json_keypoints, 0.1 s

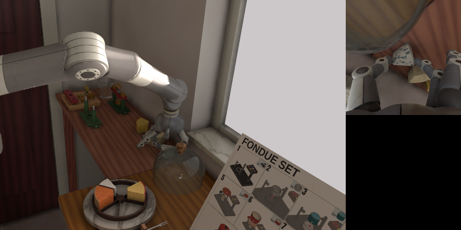R 728 -204 936, 17 15 -97, -55 84 4, 55, tips 0 -41 176, 30 112 167, 0 37 178, -30 107 171. Camera -80 -904 1591, 69 58 -43, 68 -73 8
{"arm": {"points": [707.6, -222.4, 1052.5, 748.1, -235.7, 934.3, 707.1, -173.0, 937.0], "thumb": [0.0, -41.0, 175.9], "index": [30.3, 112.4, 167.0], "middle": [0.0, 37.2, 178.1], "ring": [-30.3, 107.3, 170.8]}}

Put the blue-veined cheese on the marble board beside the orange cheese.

{"arm": {"points": [707.7, -222.5, 1053.4, 744.2, -229.6, 935.4, 711.3, -179.2, 937.5], "thumb": [0.0, -35.3, 174.3], "index": [30.3, 104.4, 172.0], "middle": [0.0, 28.2, 175.8], "ring": [-30.3, 108.5, 169.2]}}
